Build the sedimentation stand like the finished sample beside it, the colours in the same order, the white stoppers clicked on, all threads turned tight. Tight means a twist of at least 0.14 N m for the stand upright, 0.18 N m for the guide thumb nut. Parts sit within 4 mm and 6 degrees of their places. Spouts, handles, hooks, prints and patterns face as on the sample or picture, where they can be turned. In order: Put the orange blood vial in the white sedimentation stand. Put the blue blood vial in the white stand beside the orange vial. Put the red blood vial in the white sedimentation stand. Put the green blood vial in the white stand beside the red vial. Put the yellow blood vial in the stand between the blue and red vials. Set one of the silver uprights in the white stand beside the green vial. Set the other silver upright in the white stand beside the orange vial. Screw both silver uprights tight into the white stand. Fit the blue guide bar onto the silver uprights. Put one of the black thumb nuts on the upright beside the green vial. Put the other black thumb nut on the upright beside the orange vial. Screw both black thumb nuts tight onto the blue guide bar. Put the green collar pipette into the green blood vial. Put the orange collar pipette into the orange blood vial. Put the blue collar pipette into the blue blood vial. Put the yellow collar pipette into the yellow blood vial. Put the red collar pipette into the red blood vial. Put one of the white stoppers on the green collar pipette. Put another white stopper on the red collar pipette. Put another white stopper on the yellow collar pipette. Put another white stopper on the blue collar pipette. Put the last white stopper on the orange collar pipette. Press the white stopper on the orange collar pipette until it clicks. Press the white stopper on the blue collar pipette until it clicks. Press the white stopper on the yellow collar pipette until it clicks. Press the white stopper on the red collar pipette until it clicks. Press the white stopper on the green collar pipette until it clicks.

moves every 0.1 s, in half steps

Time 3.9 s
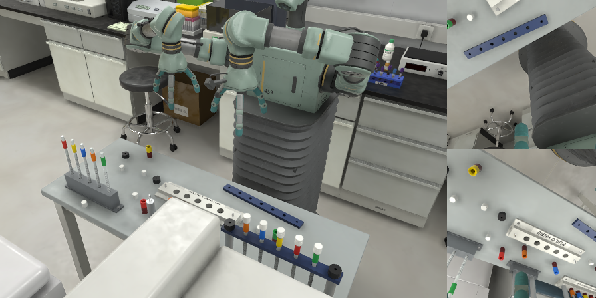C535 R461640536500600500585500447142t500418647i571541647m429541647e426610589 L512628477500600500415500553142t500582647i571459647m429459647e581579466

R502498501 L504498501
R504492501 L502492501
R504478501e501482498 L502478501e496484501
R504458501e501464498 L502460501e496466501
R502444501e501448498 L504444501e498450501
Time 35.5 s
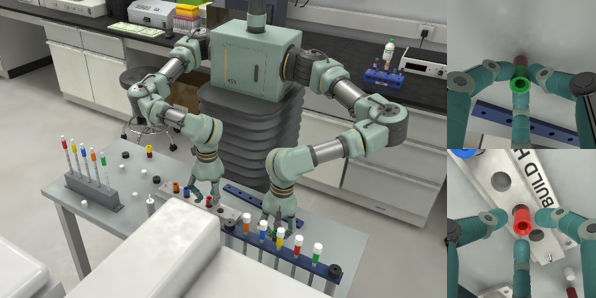C535 R490690465501600501600499498032t500476646i520512646m480512646e440633515 L538695434500600500405500468014t500514646i515493647m488492646e604618454

R467394545 L451450537500488500500
R447400570498500501500 L423440556500480500500
R429424594 L402436570500476500500
R419450609 L388438579499472498500
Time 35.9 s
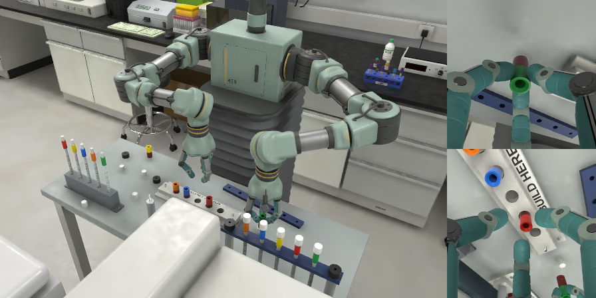C535 R482675475501600500600499498032t500476646i520512646m480512646e430624520 L526686441499600500409500459014t500514646i514493647m487492646e597615452

R413472617e399496582 L383446584499470498500
R412488620e405508588 L380458587500470500500
R412500620501500502500 L387480583500470500500
R410510620 L399506573501474502500
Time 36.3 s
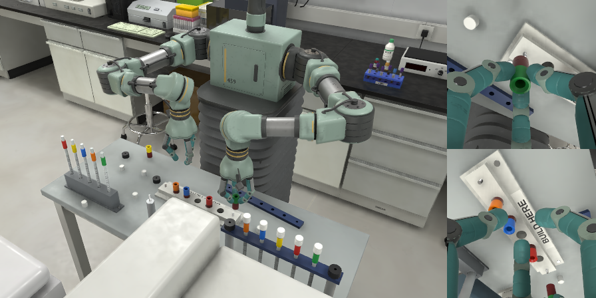C535 R468673493501600500600499498032t500476646i520512646m480512646e414624533 L508681454500600500417500445014t500514646i514493647m487492646e580613449

R411516618 L421528558500478500500
R411522618 L449542538
R413526617 L473538522500492500500
R413530617 L491526511m511509493
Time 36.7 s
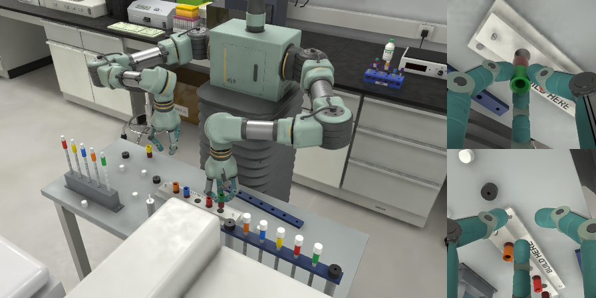C535 R454677511501600500600499498032t500476646i520512646m480512646e400626552 L499687460500600500422500438014t500514646i514493647m487492646e568618448

R415534616
R417538614
R421542608501500502500
R427542599
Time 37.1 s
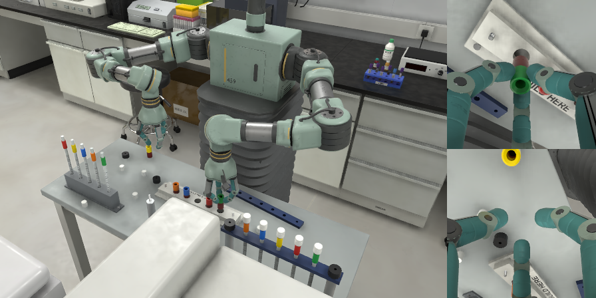C535 R440684529500600500600500497032t500476646i520512646m480512646e392629576 L499688460500600500422500438014t500514646i514492647m487493646e568619448

R439540583
R456536563
R473528541
R486516523
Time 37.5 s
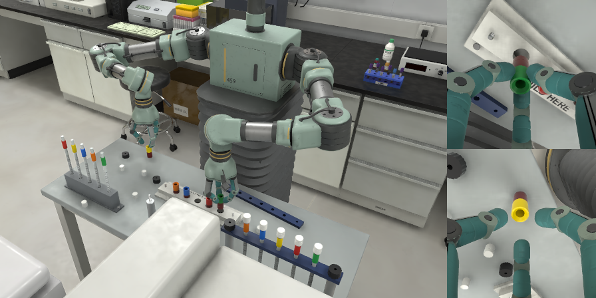C535 R433689538500600500600500498032t500476646i520512646m480512646e390630593 L499688460500600500422500438014t500514646i514492647m487493646e568619448

hold
hold
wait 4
R504496499 L504498499
hold
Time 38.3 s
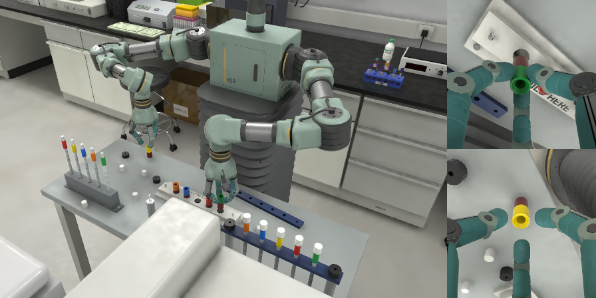C535 R432690539500600500600500498032t500476646i520512646m480512646e390630594 L499688460500600500422500438014t500514646i514492647m487493646e568619448

R504498499
R504498499
hold
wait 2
R502516499 L502504501498500501500
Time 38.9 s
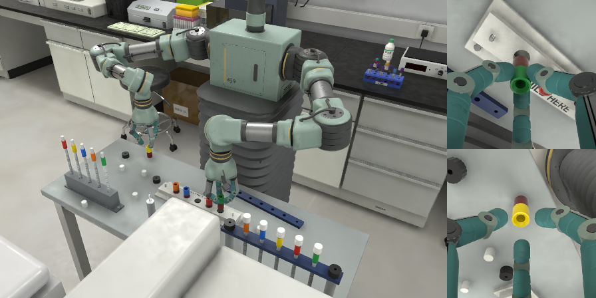C535 R433690538500600500600500498032t500476646i520512646m480512646e390630594 L499688460500600500422500438014t500514646i514492647m487493646e568619448

R502534499 L501510502496500501500
R502540499 L501516502
R502532499 L501520502
R502518501 L502522501
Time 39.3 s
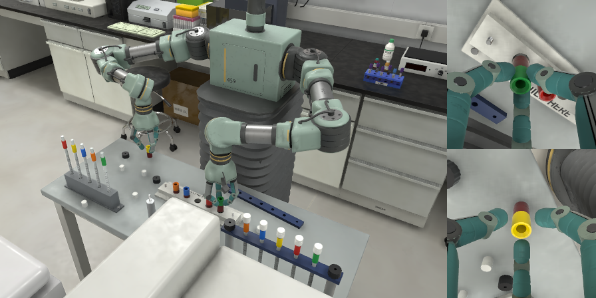C535 R432696538500600500600500498032t500476646i520512646m480512646e390633594 L499690460500600498422499438014t500514646i514492647m487493646e568620449

L502524501
L502520499
L502516499
hold
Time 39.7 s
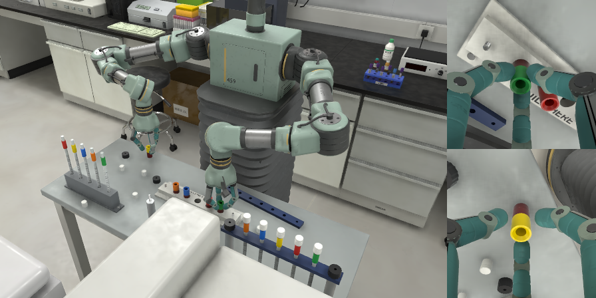C535 R433697538500600500600500498032t500476646i520512646m480512646e390634594 L499694460500600498422499438014t500514646i514492647m487493646e568623449

hold
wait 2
Rt500503500i497498500m502498500 L502498501t500492496i489506494m509506495
Rt500504500i496498500m503498500 Lt500497499i496502499m503502499
Rt500504500 Lt500501500i501500500m499500500
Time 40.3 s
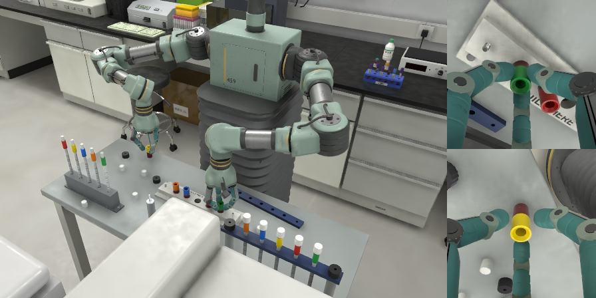C535 R433697538500600500600500498028t500478646i519511646m481511646e390634594 L499694459500600498422499438015t500515646i514492647m486492646e568623449

Rt500504500i496498500m503498500 Lt500502500i502499500m498499500
Rt500504500i496498500m503498500 Lt500503500i503498500m497499500
Rt500504500i496498500 Lt500504500i503498500m497498500
Rt500504500i496498500m503498500 Lt500507500i505496500m495497500
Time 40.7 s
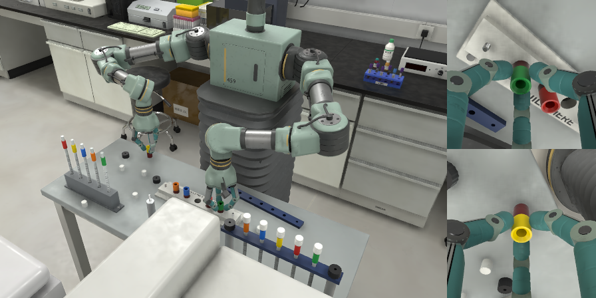C535 R433697538500600500600500498019t500483646i514509647m484509646e390634594 L499694460500600498422499438021t500518647i517491647m484491647e568623449

Rt500504500i496497500m503498500 Li504497500
Rt500499500i500499500m501500500
Rt500503498i495497497m504498498
Rt500508496i490494494m509495495 Lm499499500
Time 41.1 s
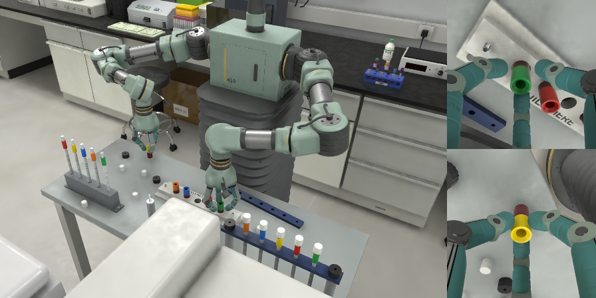C535 R433697538500600500600500498017t500484647i514508647m485509646e390634594 L499694460500600498422499438031t500524647i521488647m480489647e568623449

Rt500512495i486492492m513493493
L502494501
R502490501t500510496 L502480501
R504484499 L504458499500498500500
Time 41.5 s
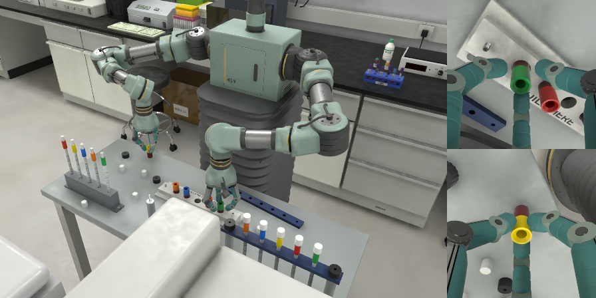C535 R433697538500600500600500498015t500486646i512508646m486508646e390634594 L499694460500600498422499438032t500524647i521488647m479488647e568623449

R513472486t500509495 L510432491500488500500
R524462468 L519412480501476502500
R543452441 L533406463501464502500
R560446420 L545412447501458502500
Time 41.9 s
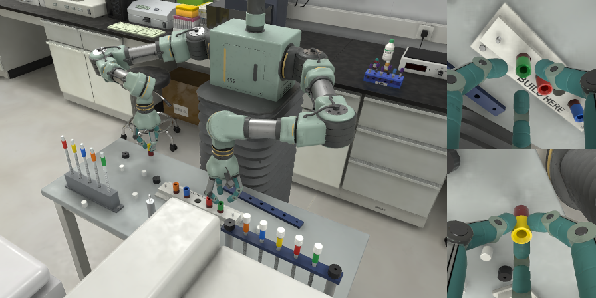C535 R435692534500600500600500498015t500486646i512508646m486508646e390633588 L501682457500600498428498430032t500524647i521488647m479488647e571616448

R572444404 L556424434502454499500
R576444396 L562434426502454499500
R577448394 L564444421502454499500
R580450395 L566452420502454499500
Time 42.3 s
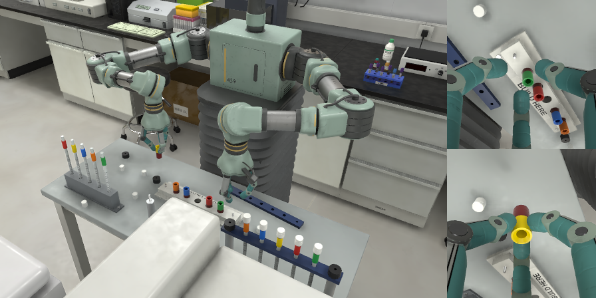C535 R445685521500600500600500498015t500486646i512508646m486508646e395631566 L509673448500600499445499417032t500524647i521488647m479488647e580610449

R582454395 L564462425502456499500
R581458393 L557472431500462500500
R581464391 L548486444500472500500
R580468389 L536498458500482500500
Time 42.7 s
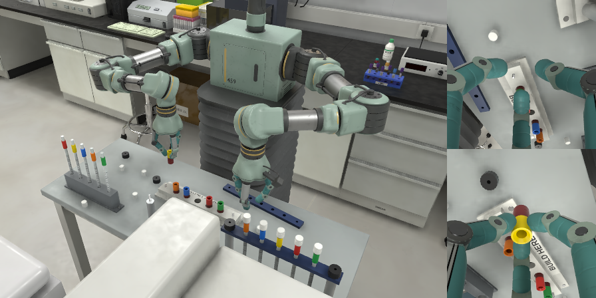C535 R459677502500600500600500498015t500486646i512508646m486508646e405627545 L519667435500600500467500406032t500524647i521488647m479488647e588608450

R580476389 L522502475
R581486391
R581502391
R576520396
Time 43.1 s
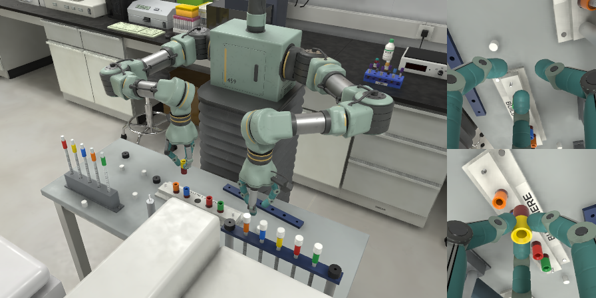C535 R472675484500600501600500497015t500486646i512508646m486508646e418624529 L522668431500600500471500404032t500524647i521488647m479488647e590608450

R564542412m511492494
R549560433
R532564459
R517556478
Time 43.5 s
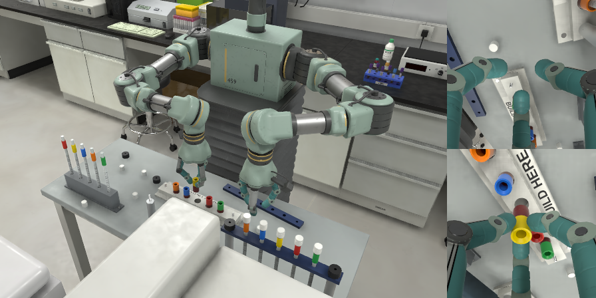C535 R481683472500600501600500497015t500485646i512508646m485508646e430628520 L522668431500600500471500404032t500524647i521488647m479488647e590608450

R508536491t500508497i490494495m510494495
R502518499t500506497i492495495m508496496
hold
Ri492495496
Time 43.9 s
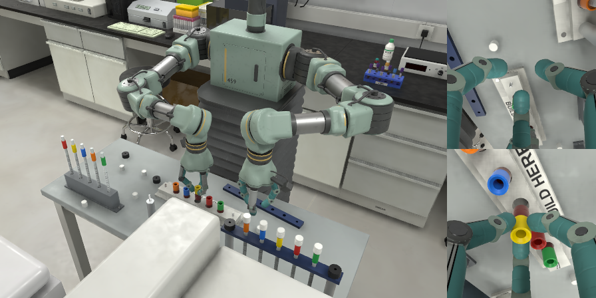C535 R482688470500600500600500498015t500485646i512508646m485508646e432632520 L522668431500600500470500404032t500524647i521488647m479488647e590608450

hold
hold
hold
hold
R497496505 L497496505
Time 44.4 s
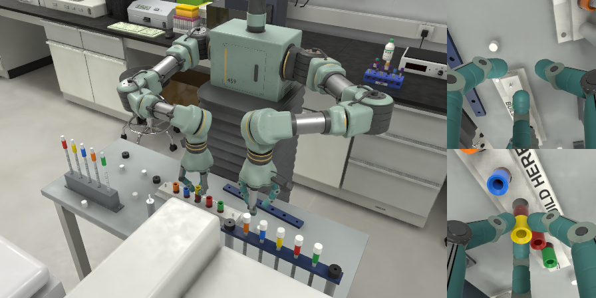C535 R482688470500600500600500498015t500485646i513508646m486508646e432632520 L522668431500600500470500404032t500524647i521488647m479488647e590608450

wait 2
R497498503
hold
R499498502
hold
